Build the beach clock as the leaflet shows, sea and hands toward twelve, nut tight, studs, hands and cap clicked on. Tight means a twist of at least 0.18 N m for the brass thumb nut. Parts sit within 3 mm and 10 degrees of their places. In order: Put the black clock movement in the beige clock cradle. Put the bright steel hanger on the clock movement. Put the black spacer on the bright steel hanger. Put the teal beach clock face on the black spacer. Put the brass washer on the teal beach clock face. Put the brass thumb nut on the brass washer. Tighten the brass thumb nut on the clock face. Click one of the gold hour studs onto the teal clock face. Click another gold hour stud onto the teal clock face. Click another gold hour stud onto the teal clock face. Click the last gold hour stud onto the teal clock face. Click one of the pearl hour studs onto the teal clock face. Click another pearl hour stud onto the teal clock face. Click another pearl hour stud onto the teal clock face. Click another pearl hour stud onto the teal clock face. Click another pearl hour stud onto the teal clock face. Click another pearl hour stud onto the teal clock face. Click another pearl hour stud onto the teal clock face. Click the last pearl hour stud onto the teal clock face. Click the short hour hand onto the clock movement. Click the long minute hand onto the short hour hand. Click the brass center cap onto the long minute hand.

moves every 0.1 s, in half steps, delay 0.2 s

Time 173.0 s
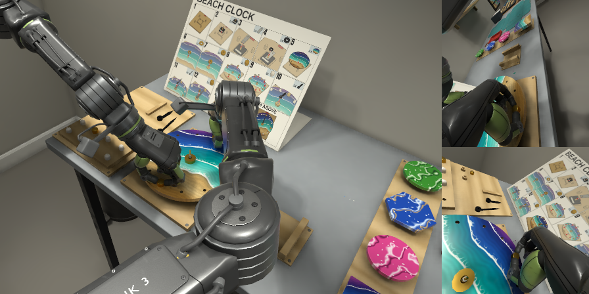C543 R506637399500600501489499599004t518534605i518560608m506545563r490543556l478541551e510584300 L477638363500600501401500516004t517467606i518441607m507455563r490457556l478458551e396570413

R501522496 L498522498500502502500t503482490i504518490m500500499
hold
hold
R501514496 L498514498
R501508496t502514494i503486493e498492502 L498508498t502486493i503514493
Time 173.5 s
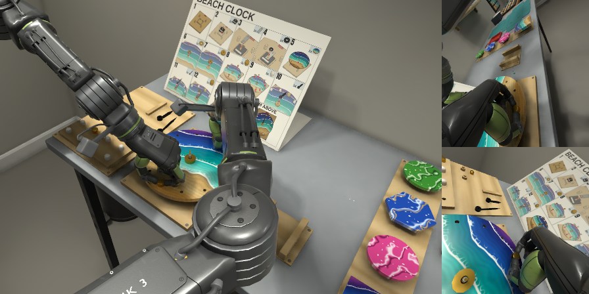C543 R506637399500600502489498599004t518534605i518560607m506545563r490543556l478541551e510584300 L477638363501600500402501517004t517467606i518441607m507455562r490457556l479459551e396570413

R501502496t500505498i501495498e498492502 L498502498t501495498i501505498e502494498
R501498496t499499500i499501500 L498498498t500501500i500499500
R499496496t499496501i498503500 L498496498t500504501i500497500
R499494496i499503500 L499494496t500501500i500500499
R498482498t500497500 L498480498t500502500i500499500
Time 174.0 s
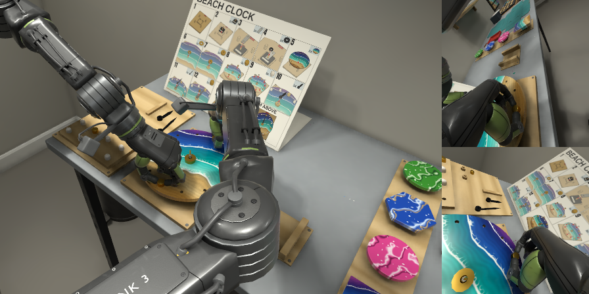C543 R506637399500600500489500599006t518533605i518561608m506545563r490543556l478541551e510583300 L477638363500600500402500517006t517468606i518439607m507455562r490457556l479459551e396569413

R501466494t500500499i499502500m500500501 L493466503t500501499i500498500
R510450479t500500499m500499505r500500503l501498502 L469472527500498500500i500496500m500501502r500501501l500501501
R521444461t500500501m500500506r500498506l500498505 L443486551t500501500i499497500m500501506r500500503l501503503
R532462438t500499501m500500506r500496505l500499504 L428496567i499498500r500502506l500502505e392518506
R543486422m500500505r500498505l500499503 L425498571m500500506r500501503
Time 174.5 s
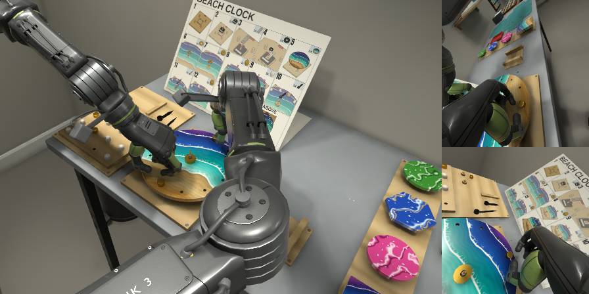C543 R508628395500600500489500599009t518530605i518564608m506545567r490542559l479540553e513578295 L471633369500600500401500516009t517470606i518436607m507456565r490458557l479460552e385568414

R549498415m500499504r500499504l500501503e541496424 L425498571m500500506r500503504
R549498413m500499504r500501503l500500503e535496423 L425498571r500502504l500499503
R549498415m500500502r500500502e529500422 L423498572500498502500m500500503
R549500415m500500502r500500501l500500502e525506423 L423498572l501500502
R549498415m500500501l501500501e520508426 L423498572m500500501r500499501l500500501
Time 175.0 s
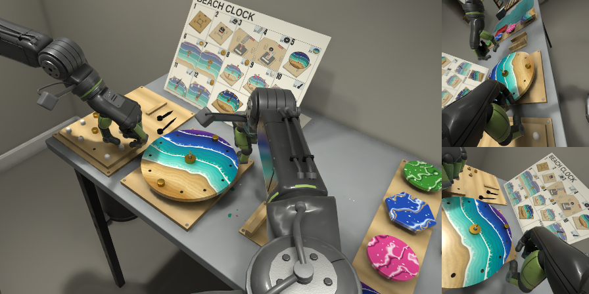C543 R520626376501600501489499599010t518529606i517565608m506544573r490540565l478540558e522576278 L452633387501600500401501516010t517471606i518435607m507456573r490461564l478460557e359576412

R549498415l501500501e515506423 L425498571r500499501l500500501
R544500420 L433500564l500500501
R538498429 L442504555
R531498448 L464516535502498502500
R520498465 L486524514
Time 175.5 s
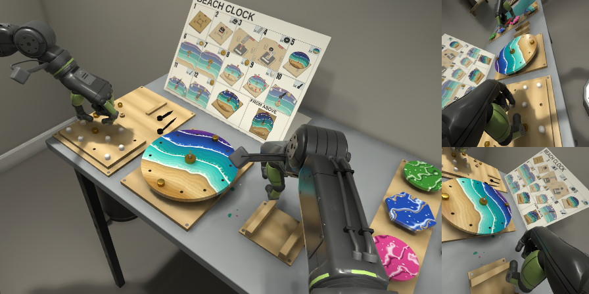C543 R533626352501600501489499599010t518529606i517565608m506544574r490540566l479539559e528578253 L431633407501600500401501516010t517471606i518435607m507456574r490460566l478460559e334589400

R509500481 L495516503
hold
hold
L501498496
hold
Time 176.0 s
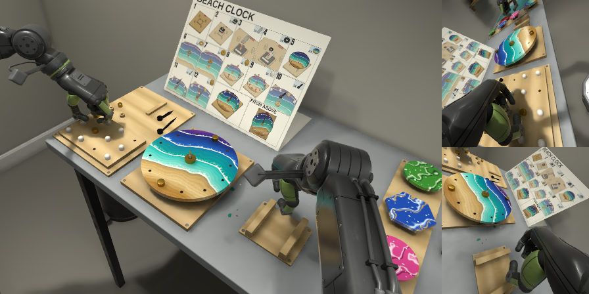C543 R536627347500600501489499599010t518529606i517565608m506544574r490540566l479539559e528579249 L429637409500600500401500515010t517471606i518435607m507456574r490460566l478460559e333590399

hold
L500508498
L498518498
L498522498
L500522498
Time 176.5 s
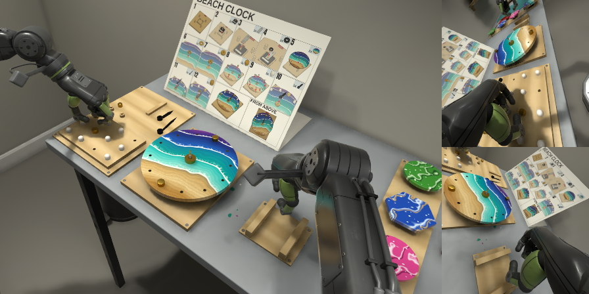C543 R536627347500600500488500599010t518529606i517565608m506544574r490540566l479539559e528579249 L429639409500600500401500515010t517471606i518435607m507456574r490460566l478460559e333590399

L500520498
L499516496
L499508496
hold
hold
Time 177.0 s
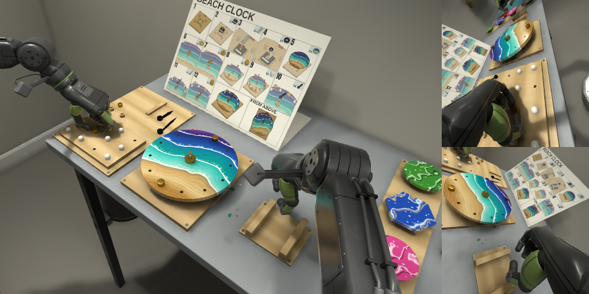C543 R536627347500600500488500599010t518529606i517565608m506544574r490540566l479539559e528579249 L429644409500600500401500515010t517471606i518435607m507456574r490460566l478460559e333590399

Lt500495500i500504500
hold
Li500505500
Lt500503500i500505500
Lt500502500i500501500
Lt500499499i500502499m500500499r500500499l501500499
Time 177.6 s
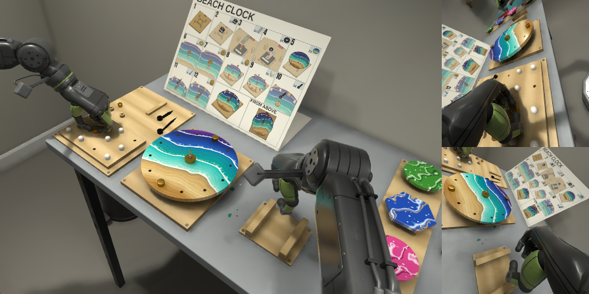C543 R536627347500600500488500599010t518529606i517565608m506544574r490540566l479539559e528579249 L429644409500600500401500515005t517468606i518439608m507456574r490460566l478460559e333590399

L500494498t501495498i501502498m500500497r500500497l501500497
L500480498t501496498
L500462498t501496499i501505498m500500497r500500497
L500438498m500500497r500500497l500500498
L505420495t500497499m500500497l500500498
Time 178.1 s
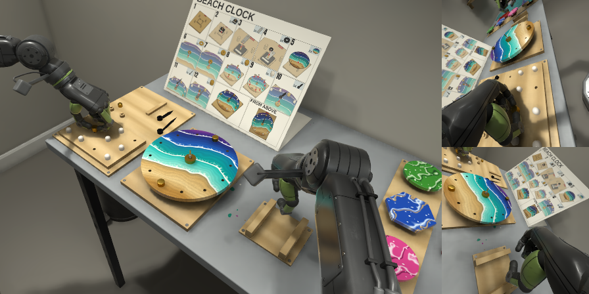C543 R536627347500600500488500599010t518529606i517565608m506544574r490540566l479539559e528579249 L429640409500600500401500514004t518467605i519440607m507456571r490460563l479460556e333590399

L530426481t500496498m500500497r500500497l500500498
L558446467m500500497r500500497l500499498
L580470458500502500500
L589490452t500497499m500500497r499499498l500499498e577446539
L589498450
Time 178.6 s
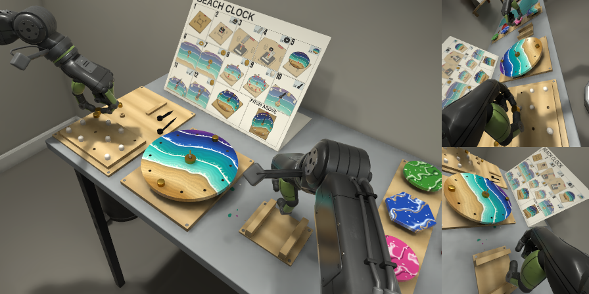C543 R536627347500600500488500599010t518529606i517565608m506544574r490540566l479539559e528579249 L440625404500600500401500515004t518467606i518440608m507456566r491460558l479459553e343583406

L589496450
L587500450m500499498r500499499l500499499
L589498450e603458515
L589498450e604460507
L589498450r500499499e603466501
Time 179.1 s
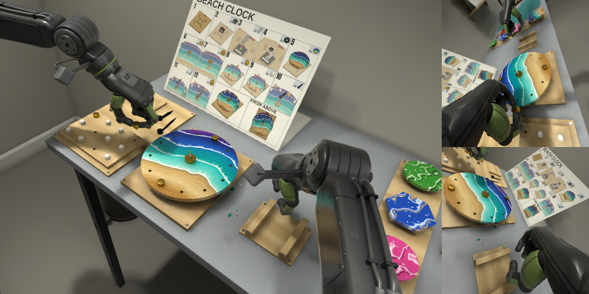C543 R536627347500600500488500599010t518529606i517565608m506544574r490540566l479539559e528579249 L465625391499600500401499515004t518467606i518440608m507455563r490459557l478458551e369570413

L589498450500502498500e607474493
L589498452e604480487
L589498452e601484480
L587496452e600488474
L585498451e594494469
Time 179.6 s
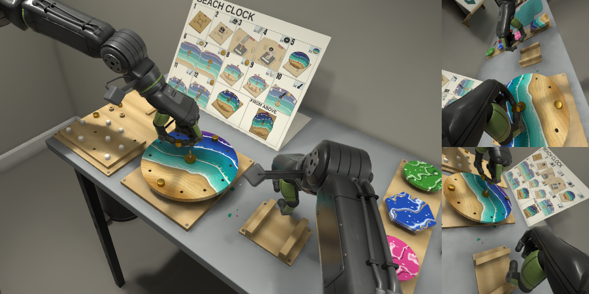C543 R536627347500600500488500599010t518529606i517565608m506544574r490540566l479539559e528579249 L490625378499600500401499516004t518467606i518440608m507455563r490458556l478458551e398563410

L580500454e587498466
L562512466
R498496500 L540524478
L518532491
L504530499
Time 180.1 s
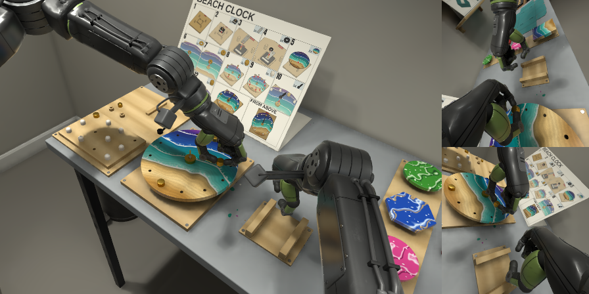C543 R537627347500600501488499599010t518529606i517565608m506544574r490540566l479539559e528579249 L509628367499600500401499516004t518467606i518440608m507455563r490458556l478458551e419563403

L498518500
hold
hold
hold
hold
hold
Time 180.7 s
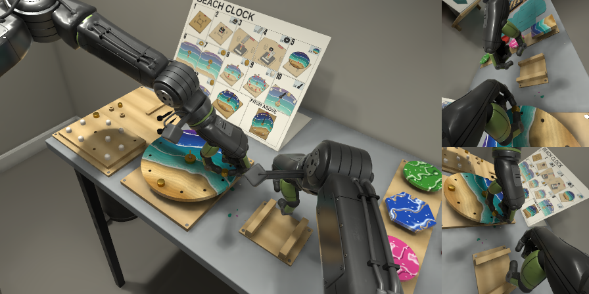C543 R536626347500600501488499599010t518529606i517565608m506544574r490540566l479539559e528579249 L510632367499600500401499516004t518467606i518440608m507455563r490458556l478458551e420565403

L495498503
hold
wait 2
L496506497
L495514495
L494516497
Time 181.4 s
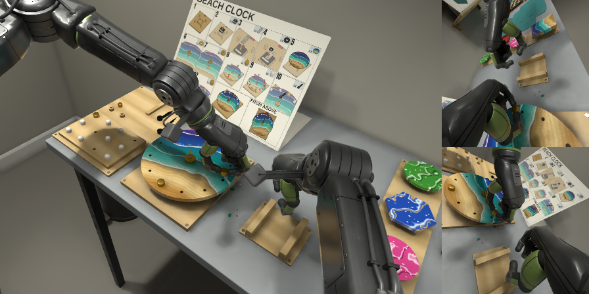C543 R536627347500600501488499599010t518529606i517565608m506544574r490540566l479539559e528579249 L510633367500600500401499516004t518467606i518440608m507455563r490458556l478458551e420566403

L496514499
hold
L498500500
hold
hold
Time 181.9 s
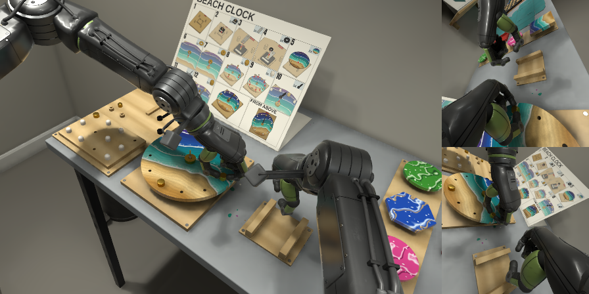C543 R536627347500600501488499599010t518529606i517565608m506544574r490540566l479539559e528579249 L509636367500600500401500516004t518467606i518440608m507455563r490458556l478458551e420567403

hold
L498500500
L496504499t499498499r500499500
Lt500499500i500501500
Lt500501500i500499500r500501500
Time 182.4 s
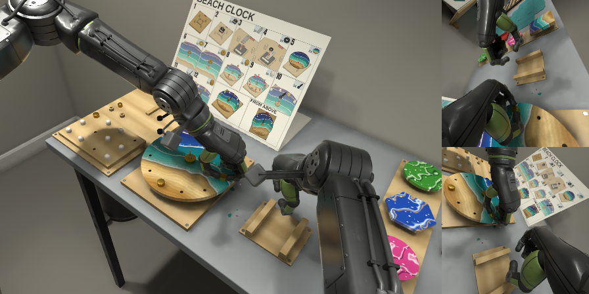C543 R536627347500600501488499599010t518529606i517565608m506544574r490540566l479539559e528579249 L509637367499600500401499516004t518467606i518440608m507455563r490458556l478458551e420567403

Lt501503500i500497500r500501500
Lt500504501i500497499
Lt500503500
Lt500501500i500498500m500501504r500501502l500501501
Lt500500499m500502507r500501506l501502505
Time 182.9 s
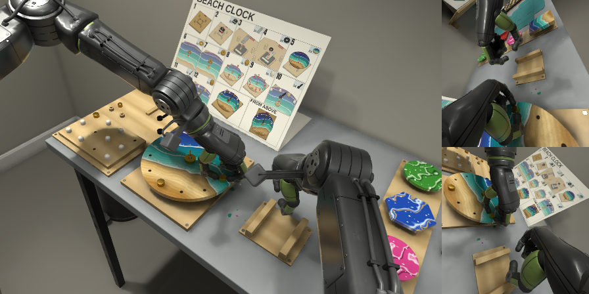C543 R536626347500600501488499599010t518529606i517565608m506544574r490540566l479539559e528579249 L509637367499600500401499516010t518471607i518437607m507455563r490458556l478458551e420567403

L498494500m500501508l500501503
L498480500t499500500i499499500m500500506l501501505
L493464503m500500505r500500502l500501504e492482499
L475454516r500500502e468476509
L450454532r500500502e444480521
